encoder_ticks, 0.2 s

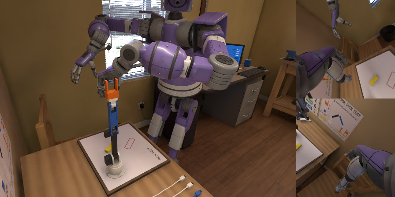R joints 118 79 -116 134 -130 62 -113, 400 -261 241, 0 0 -100, 100 0 0, 96, tips 15 -12 123, 21 106 124, 4 106 125, -13 107 122. L joints 85 37 -72 103 84 -61 -31, 470 13 256, 24 -1 -97, -3 100 -1, 39, tips 15 -20 124, 24 -75 126, 6 -75 125, -10 -40 66. Torso joints 516. Base. Camera 863 564 574, -68 -59 -44, -67 74 4
3388,2944,733,3578,569,2752,765,96,15,-12,123,21,106,124,4,106,125,-13,107,122,3013,2470,1231,3222,3001,1359,1693,39,15,-20,124,24,-75,126,6,-75,125,-10,-40,66,516,0,0,2048

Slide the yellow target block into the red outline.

3388,2943,733,3579,569,2752,766,96,15,-12,123,21,106,124,4,106,125,-13,107,122,2948,2472,1206,3208,2921,1417,1724,40,15,-19,124,24,-75,126,6,-75,126,-10,-40,66,516,0,0,2048
